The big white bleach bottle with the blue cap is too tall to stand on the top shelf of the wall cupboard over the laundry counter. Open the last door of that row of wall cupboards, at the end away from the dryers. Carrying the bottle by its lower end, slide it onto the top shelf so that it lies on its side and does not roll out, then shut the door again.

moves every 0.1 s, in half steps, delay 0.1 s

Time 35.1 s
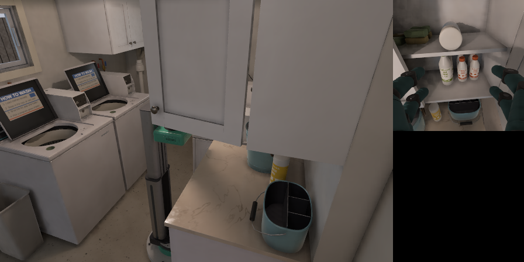C527 R515528493588527462460502409100t519442646i518558646m482558647r482442647e463546584

R386510526509514515500
R386512526509514515500
R387512525509514515500
R386514523510516516500
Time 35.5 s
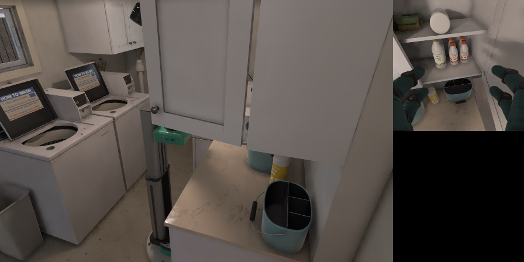C527 R491530498581538455451503413100t519442646i518558646m482558647r482442647e460546588

R387516519509516515500
R390520512509514515500
R398524489507514513500
R408528467506512512500
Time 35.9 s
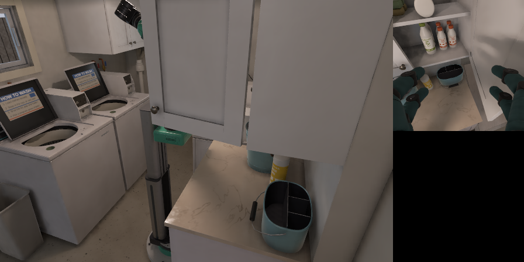C527 R468533503572548450441503419100t519442646i518558646m482558647r482442647e457546587

R434532441505508509500
R464532427504506508500
R501528429
R528520446501500506500
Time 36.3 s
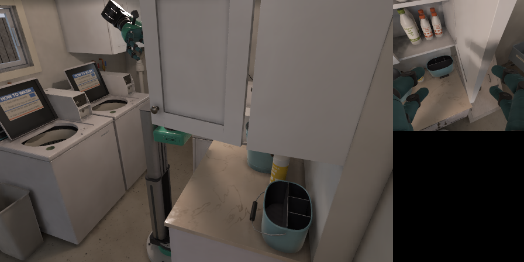C527 R454539493565555447436501423100t519442646i518558646m482558647r482442647e449549577

R546510478
R550504505500498503500
R549500532502496501500
R547498551502494501500
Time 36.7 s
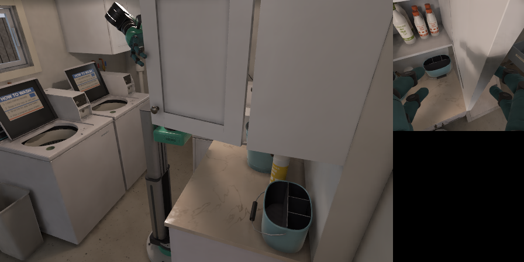C527 R461542486564557448437500423100t519442646i518558646m482558647r482442647e451549575

R547498566500490503500
R551498577502488504500
R554500582502484504500
R558500581503482503500i500499501
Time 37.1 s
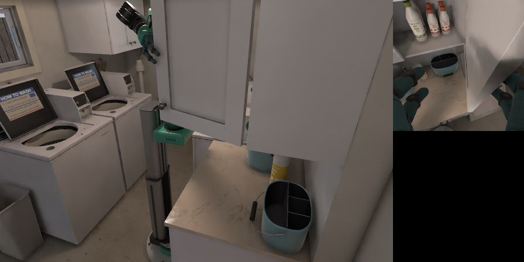C527 R471542499566558452441500419101t519442646i518559646m482559646r482442647e458546586

R562498576503480503500
R566498574503480503500
R571500568502480504500
R576500565502480504500
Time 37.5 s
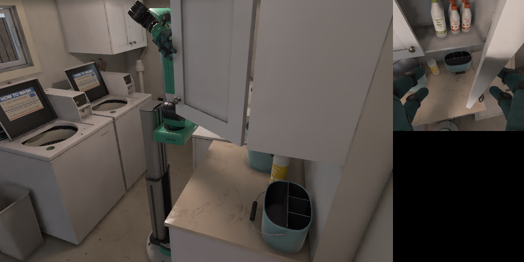C527 R484542515570560462452500412101t519442646i518559647m482558647r482442647e464545598

R580500557502478504500
R584498552502478501500i500499500
R587498545502480501500
R589500539502482501500
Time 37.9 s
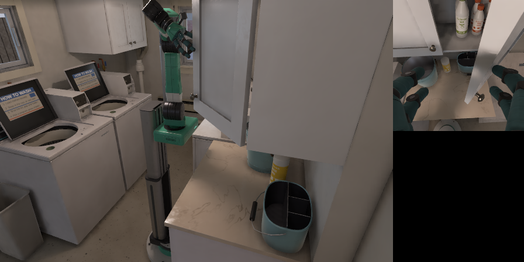C527 R501542527573562473466500406101t519442646i518559647m482558647r482442647e465546606

R594498533502484501500
R595498526500484500500
R596498518500486500500
R598500512500488500500
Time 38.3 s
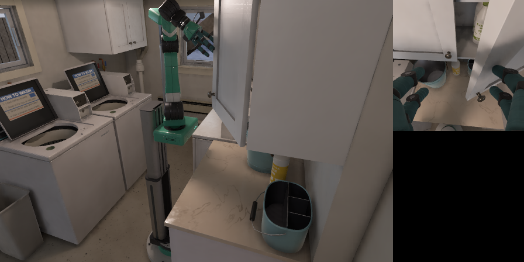C527 R520542534575564482477500403101t519442646i518559647m482558647r482442647e462546606

R599500505500488500500
R597500501500490500500
R589500495501492498500
R582500491500492497500
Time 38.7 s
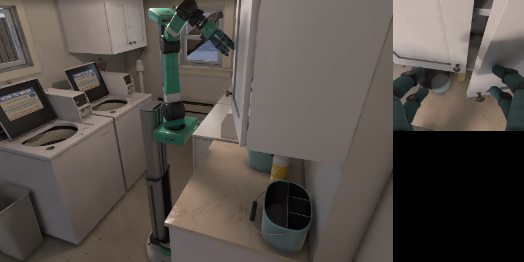C527 R540542536576564488485500401101t519442646i518559647m482558647r482442647e464545598

R568500489500494497500
R557500490500494500500
R547500489500496500500
R542500490498496499500
